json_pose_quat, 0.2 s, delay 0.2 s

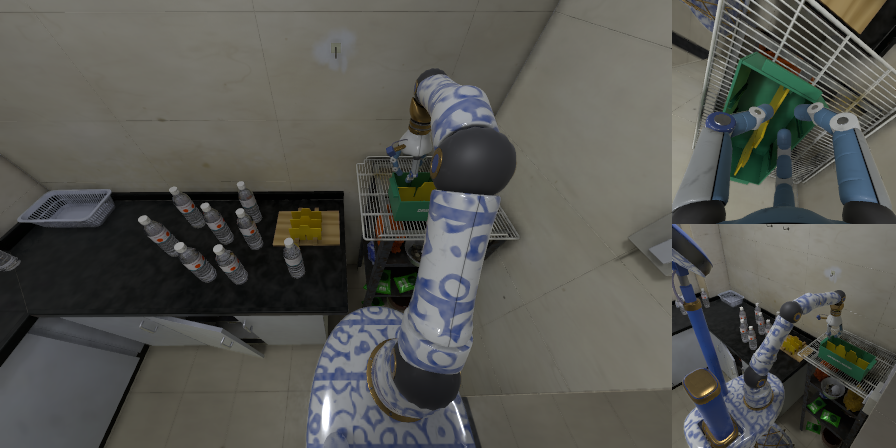R 584 -77 388, 1 -3 -100, 100 0 0, 29, tips 0 -22 147, 19 11 147, -19 12 146. Base. Head 0 52. Camera 16 151 849, 62 0 -78, 0 -100 0
{"arm": {"position": [0.584, -0.077, 0.388], "rotation": [0.013, 0.706, 0.708, -0.010], "gripper": 0.029, "thumb": [0.000, -0.022, 0.147], "index": [0.019, 0.011, 0.147], "middle": [-0.019, 0.012, 0.146]}, "base": [0.000, 0.000, 0.000], "head": [-0.001, 0.902]}

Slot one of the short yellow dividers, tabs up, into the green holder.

{"arm": {"position": [0.584, 0.018, 0.356], "rotation": [0.023, 0.706, 0.708, -0.020], "index": [0.019, 0.012, 0.147], "middle": [-0.019, 0.012, 0.147]}, "head": [-0.003, 0.901]}
